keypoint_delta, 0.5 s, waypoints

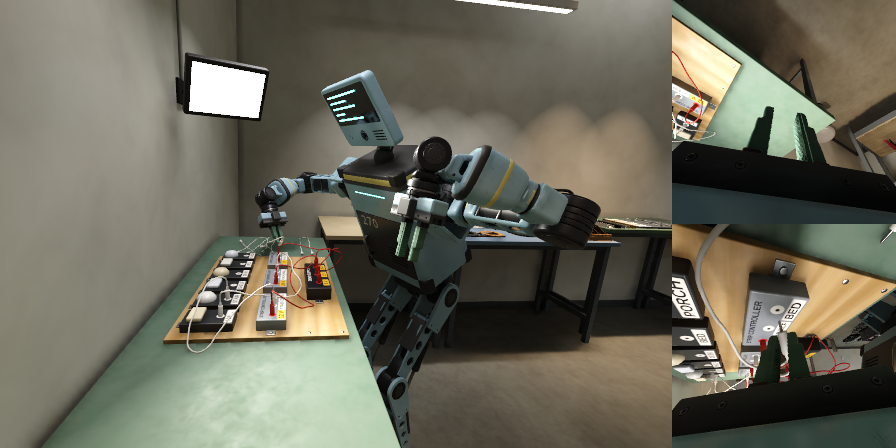R -213 359 1296, 38 77 -51, 80 1 61, 11. L 161 199 668, -17 98 -11, 54 0 -84, 27. Base. Camera 443, 1 21 98, 100 -5 0

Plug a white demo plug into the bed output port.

R503474502503503507487503494 B500500500
